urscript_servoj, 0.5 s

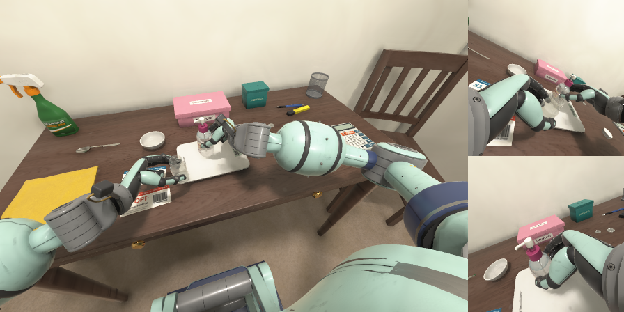R joints 54 43 -66 126 16 -71 126, 556 -64 80, 38 67 -64, 87 -50 -1, 45, tips 15 15 125, 24 76 126, 6 74 125, -10 42 56. L joints 45 55 -70 138 5 -44 133, 449 35 84, 16 -89 -43, -98 -18 1, 34, tips 15 -20 124, 24 -69 125, 6 -70 125, -10 -43 56. Torso joints 262. Camera 124 -23 448, 66 -19 -72, -28 -96 0
servoj([0.9381, 0.7488, -1.1563, 2.1959, 0.2743, -1.2407, 2.1922]) # right
rq_move(135) # right
set_thumb([0.015, 0.015, 0.125]) # right
set_index([0.024, 0.076, 0.126]) # right
set_middle([0.006, 0.074, 0.125]) # right
set_ring([-0.010, 0.042, 0.056]) # right
servoj([0.7830, 0.9666, -1.2218, 2.4058, 0.0945, -0.7675, 2.3272]) # left
rq_move(164) # left
set_thumb([0.015, -0.020, 0.124]) # left
set_index([0.024, -0.069, 0.125]) # left
set_middle([0.006, -0.070, 0.125]) # left
set_ring([-0.010, -0.043, 0.056]) # left
set_torso([0.262])

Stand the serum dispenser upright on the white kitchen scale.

servoj([0.9354, 0.7512, -1.1568, 2.1951, 0.2759, -1.2380, 2.1923]) # right
rq_move(99) # right
set_thumb([0.015, 0.007, 0.125]) # right
set_index([0.024, 0.084, 0.126]) # right
set_middle([0.006, 0.084, 0.125]) # right
set_ring([-0.010, 0.041, 0.060]) # right
rq_move(202) # left
set_thumb([0.017, -0.040, 0.120]) # left
set_index([0.022, -0.059, 0.123]) # left
set_middle([0.005, -0.059, 0.121]) # left
